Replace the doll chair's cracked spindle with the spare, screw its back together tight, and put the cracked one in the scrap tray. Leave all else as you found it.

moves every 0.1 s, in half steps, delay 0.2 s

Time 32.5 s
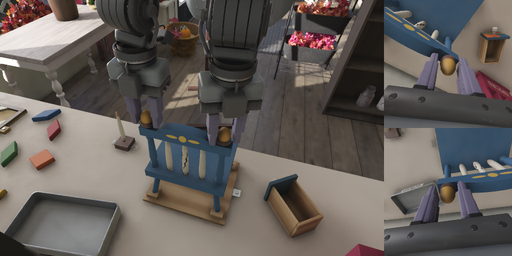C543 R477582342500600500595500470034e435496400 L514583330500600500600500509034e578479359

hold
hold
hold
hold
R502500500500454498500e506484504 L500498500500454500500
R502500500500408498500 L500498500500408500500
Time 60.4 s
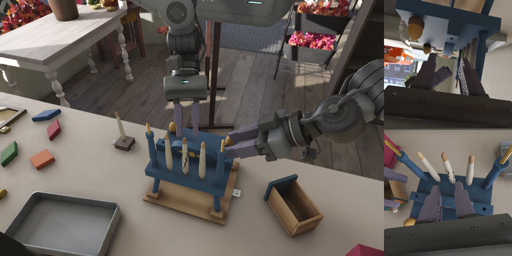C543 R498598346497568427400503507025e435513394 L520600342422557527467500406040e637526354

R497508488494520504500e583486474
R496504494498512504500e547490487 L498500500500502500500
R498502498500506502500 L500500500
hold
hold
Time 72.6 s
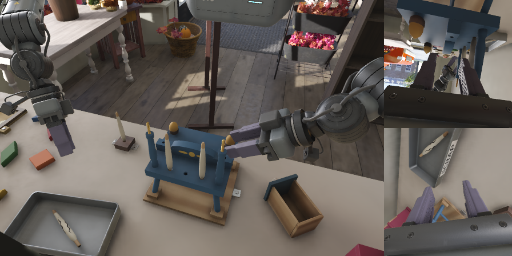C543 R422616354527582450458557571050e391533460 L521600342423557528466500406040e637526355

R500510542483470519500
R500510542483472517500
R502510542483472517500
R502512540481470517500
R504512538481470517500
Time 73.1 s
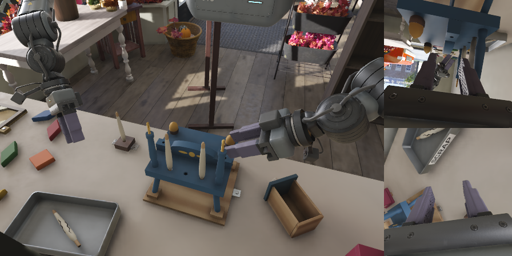C543 R422618366527578444432557546050e391534474 L521600342423557528466500406040e637526355

R504512540483470519500
R506512538483470519500
R508512536483470517500
R510512536483472517500
R512512533483472517500
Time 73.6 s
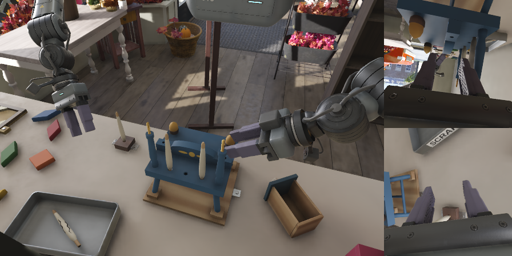C543 R423621376531573439414548514050e392534485 L521600342423557528466500406040e637526355

R512512533483470517500
R514512531483470519500
R518512529485470519500
R521510525485470517500
R521508523483470515500
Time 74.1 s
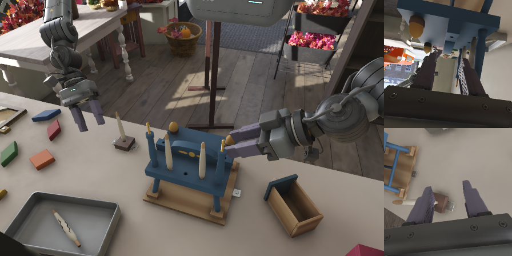C543 R427625385536569437407532483050e394533491 L521600342423557528466500406040e637526355

R525508521483468515500
R529508518485468517500
R533506512485468517500
R536502508485470515500
R536500506487472513500
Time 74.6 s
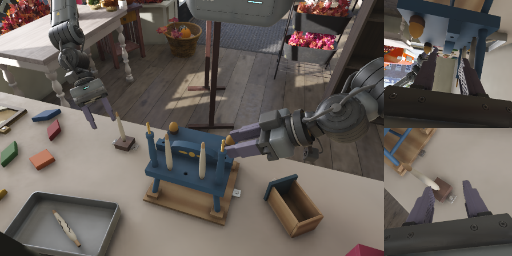C543 R434627391544566439413513452050e394533492 L521600342423557528466500406040e637526355

R528500502490478509500
R518500501494486504500
R508500500496494502500
hold
hold
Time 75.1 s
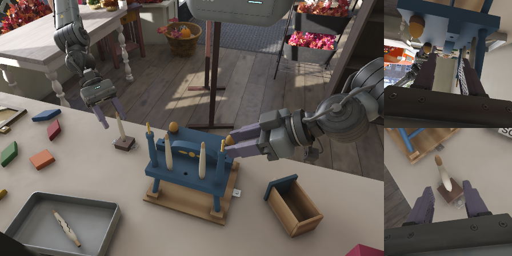C543 R441627392550564442424500435050e394534490 L521600342423557528466500406040e637526355

R504502496
R509506489
R517512479
R522518471
R526522469
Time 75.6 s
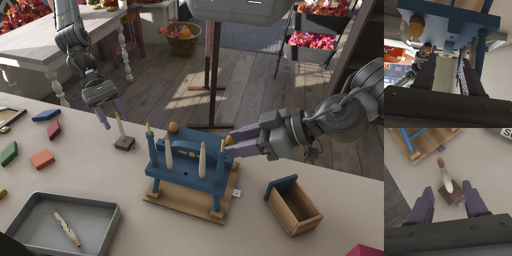C543 R443628390550564442424500435050e393535487 L521600342423557528466500406040e637526355

R524522471
R521520477
R515516483
R509512489
R504506494
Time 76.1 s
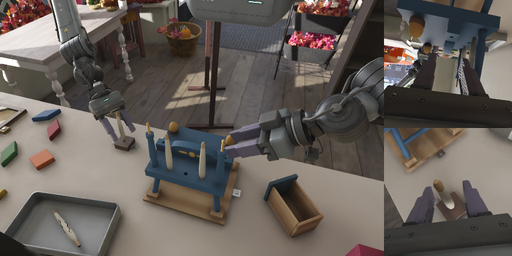C543 R449634383550564442424500435050e392540476 L521600342423557528466500406040e637526355

R502502498
hold
R500500500
R500500500500500500460
R500500500500500500460
R500500500500500500460
hold
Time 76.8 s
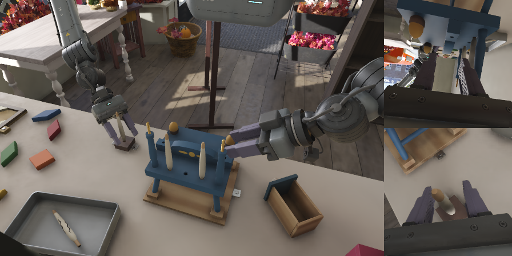C543 R450635382550564442424500435050e392541475 L521600342423557528466500406040e637526355

R500500500500500500464
hold
hold
hold
hold
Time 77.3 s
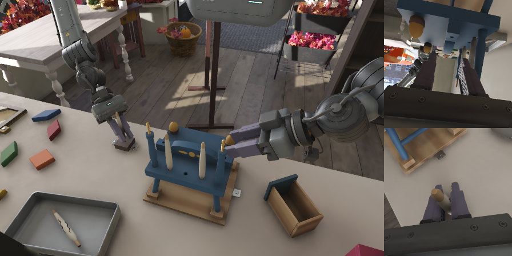C543 R450635382550564442424500435015e392541475 L521600342423557528466500406040e637526355

hold
R500496500
R500488500
R498478500
R500470498
R508462492
R517454483500504502500
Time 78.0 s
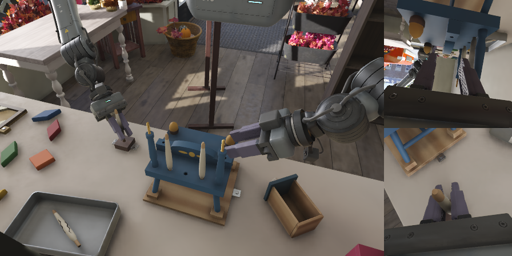C543 R450631382550564442424500435015e392539477 L521600342423557528466500406040e637526355

R532446468498506502500
R544440454496508502500
R551436445496512502500
R555434445498516502500
R557434447498518502500e497494436
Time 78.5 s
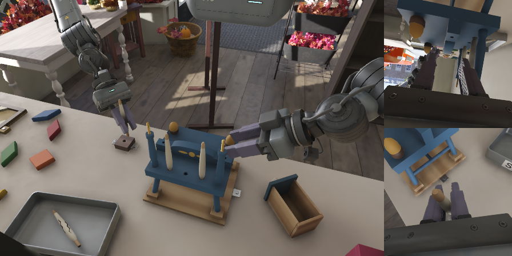C543 R459616372545564437420497440015e391538473 L521600342423557528466500406040e637526355

R559436449498518500500e502490422
R559436449498520500500
R559438451500524498500
R561438451500528496500
R562442453502532496500
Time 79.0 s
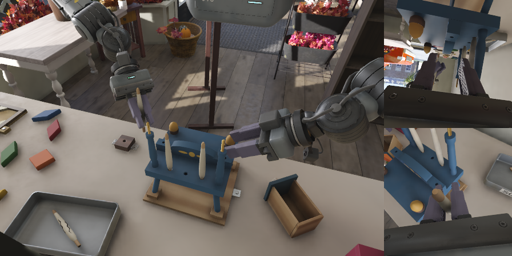C543 R475598358532563429410497457015e392536451 L521600342423557528466500406040e638526355

R560450457504534496500
R556458457504536496500
R548470461504536496500e597442359
R542482462504538496500e612446376
R534500462506538496500e615452396
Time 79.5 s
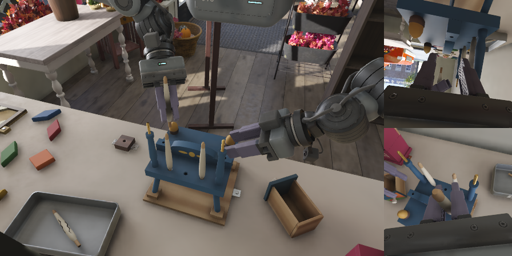C543 R491585346512564424401501486015e410525413 L521600342423557528466500406040e637526355

R526518463504538498500e612454418
R510540459502534500500e605462436
R498560456500528504500e592474453
R490566458498520504500e566492468
R488562465498512504500e537518480
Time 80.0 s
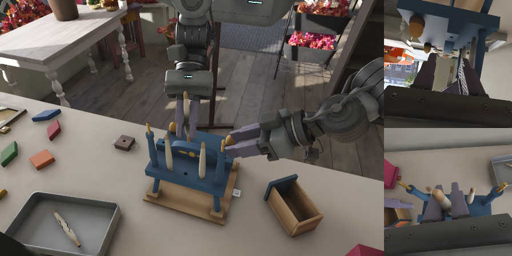C543 R496592334488565425402502517015e438514392 L521600342423557528466500406040e638526355

R489552477e513526489
R493540486e502526494
R498524492500500500500e500516498
R500514498
hold
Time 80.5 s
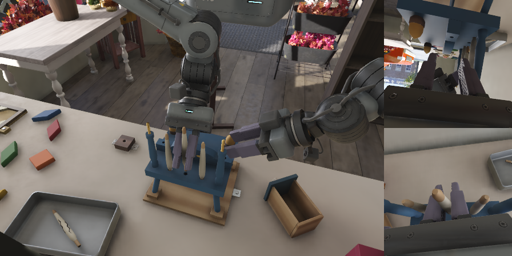C543 R494604328482564425403500523015e444519389 L521600342423557528466500406040e637526355

R500502500
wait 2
R500502500
R498506500500500502500
R498512500
R500514502
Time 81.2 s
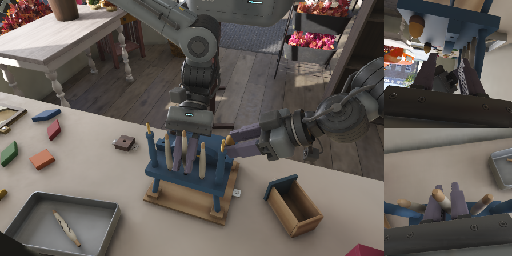C543 R494606328482564425403500523015e444520389 L521600342423557528466500406040e638526355

R500514502
R500518504
hold
hold
R500514502
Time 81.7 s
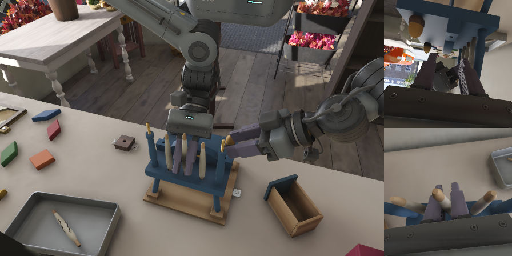C543 R494607328482563425403499523015e444521389 L521600342423557528466500406040e637526355

R500520504
R500524504
R500528504
R500528504
R500524504
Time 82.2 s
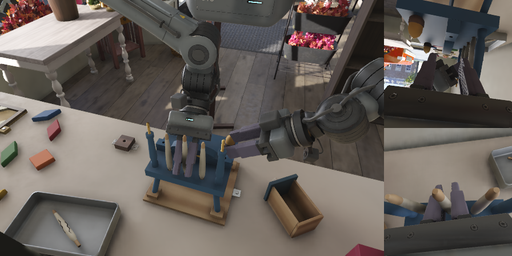C543 R494609328482563425403499523015e445523388 L521600342423557528466500406040e637526355

R500520504
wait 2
R500514504
R500510502
R500504500
R500500500
R500498500
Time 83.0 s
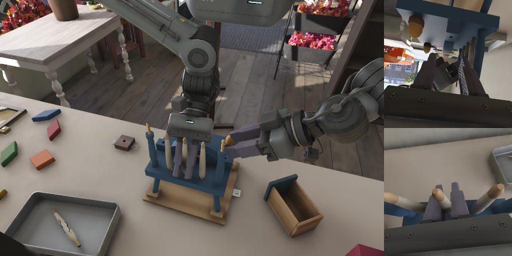C543 R494610328482564425403499523015e445523388 L521600342423557528466500406040e638526355

hold
hold
R500498498500500500510
R500498500500500500508
hold
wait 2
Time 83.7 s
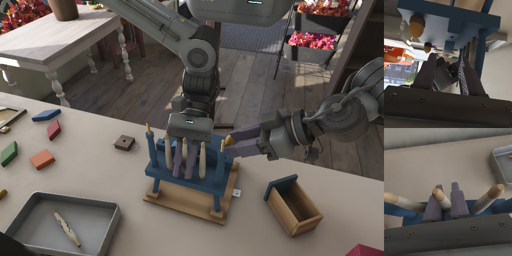C543 R494610328482564425403499523023e445523388 L521600342423557528466500406040e638526355

hold
hold
hold
R500494506
R503486516
R508472532e512476497
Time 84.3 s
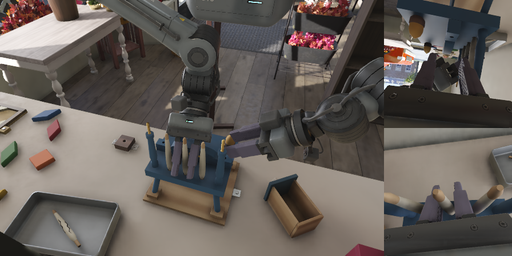C543 R494609329482564425403499523023e444523388 L521600342423557528466500406040e638526355

R512462543500500500517e528448497
R515460551500496500500e534436498
R515462553502490502500e520450503
R515468549506482502500e485464513
R516476543508474500500
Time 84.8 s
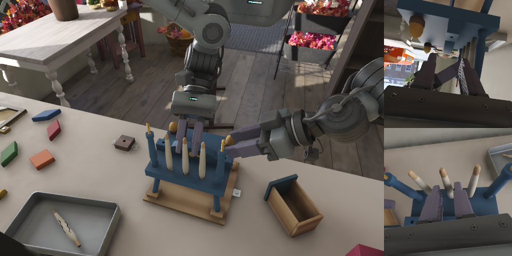C543 R497600340485564425402499519030e449511388 L521600342423557528466500406040e638526355

R512484535508466498500
R508490530506464498500
R501494524504462496500
R497498518502462494500
R491500513500462492500
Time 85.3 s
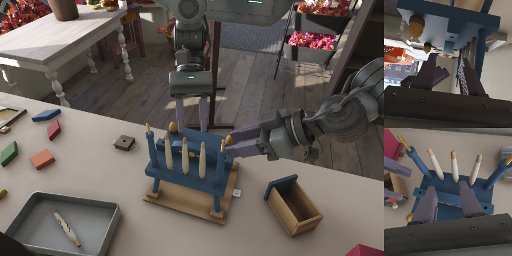C543 R500596350508568427401500489040e429508399 L521600342423557528466500406040e637526355

R488502509500462492500
R486504505498462492500e420532584
R484508503496462492500e438532575
R482508499494462492500e451532567
R480508499494464492500e459526560
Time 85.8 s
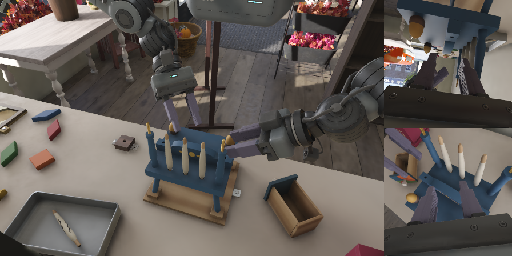C543 R497597352537566435411505455040e405517421 L521600342423557528466500406040e638526355

R478510501494464492500e471530550
R478512501494462494500e476526541
R478514501494462496500
R478512503494464498500
R480512505494464498500e495516512
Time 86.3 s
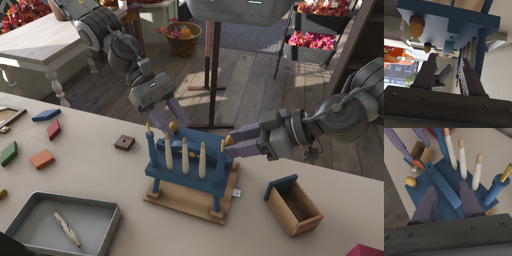C543 R491599353561560448432506427040e398523433 L521600342423557528466500406040e638526355

R480512505494464498500e494516508
R480512507494464500500e500506498
R482510507494466502500e503496490
R488508507496476502500
R494504504498486500500
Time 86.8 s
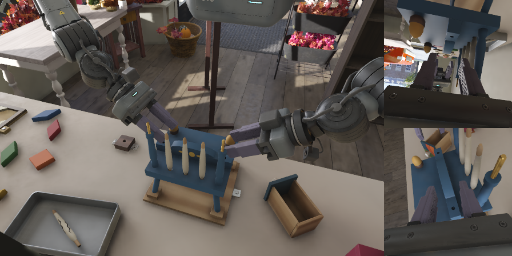C543 R486602354575557468460501408040e397525434 L521600342423557528466500406040e638526355

R496504502
R500502502500498500500
R500500500
hold
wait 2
R502506500 L496504500
